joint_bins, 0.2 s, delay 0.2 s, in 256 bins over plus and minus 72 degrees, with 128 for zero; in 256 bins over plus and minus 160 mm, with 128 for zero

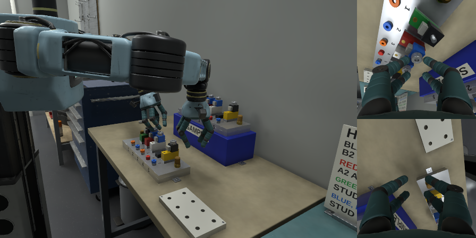R joints 87 33 -96 99 -94 83 68, 467 -100 991, 0 0 -100, -100 4 0, 32, tips 19 -24 131, 19 24 131, -19 24 131, -19 -23 131. L joints 93 59 -114 137 -122 59 140, 380 123 970, 30 -23 -93, 61 79 0, 25, tips 19 21 131, 19 -20 131, -19 -21 131, -19 20 131. Torso joints 777. Base. Camera 264 -788 1288, 20 93 -30, 98 -21 2

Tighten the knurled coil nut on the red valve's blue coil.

128 128 128 128 128 128 128 73 128 128 128 128 128 128 128 128 128 128 128 128 129 129 127 127 132 125 117 8 128 126 128 128 130 128 128 130 128 128 126 128 128 128 128 128
